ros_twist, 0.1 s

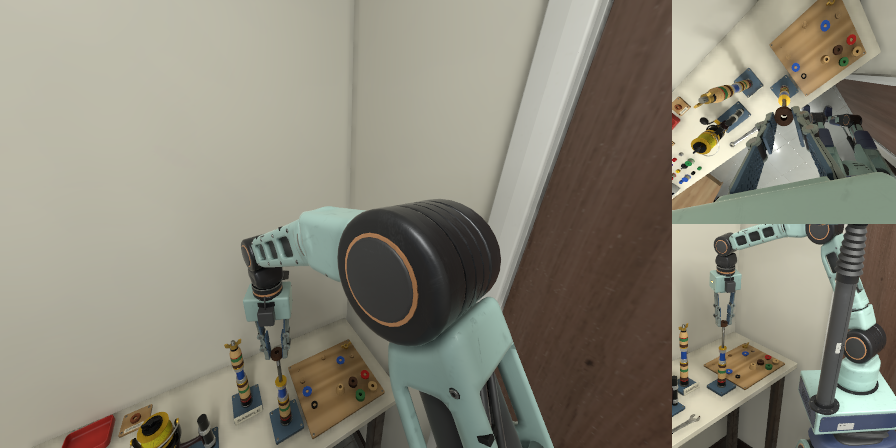R 369 392 298, 1 0 -100, 32 -95 0, 29. Base. Camera 10 156 799, 90 21 -38, 22 -97 0

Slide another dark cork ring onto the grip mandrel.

twist: {linear: {x: -0.001, y: 0.000, z: -0.022}, angular: {x: 0.00, y: 0.00, z: 0.00}}
gripper: {position: 0.026}
cmd_vel: {linear: {x: 0.000, y: 0.000}, angular: {z: 0.00}}
